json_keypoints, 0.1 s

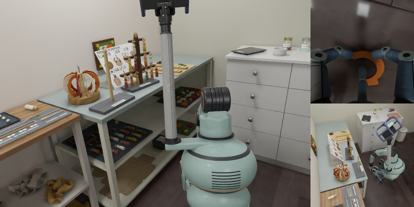R 322 5 20, -1 0 -100, 62 -79 0, 41, tips 0 -29 132, 25 14 132, -24 14 133. Base. Camera -996 216 1283, 92 6 -40, 3 -100 -7
{"arm": {"points": [323.0, 5.2, 139.8, 303.4, 29.4, 19.9, 341.3, -18.9, 19.7], "thumb": [0.0, -29.3, 132.2], "index": [24.6, 14.4, 132.4], "middle": [-24.4, 14.4, 133.0]}, "base": [0.0, 0.0, 0.000]}

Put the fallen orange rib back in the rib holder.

{"arm": {"points": [323.3, 7.1, 139.3, 303.5, 31.4, 19.4, 341.9, -17.0, 19.2], "thumb": [0.0, -29.2, 131.9], "index": [24.8, 14.6, 132.6], "middle": [-24.7, 14.6, 133.1]}}
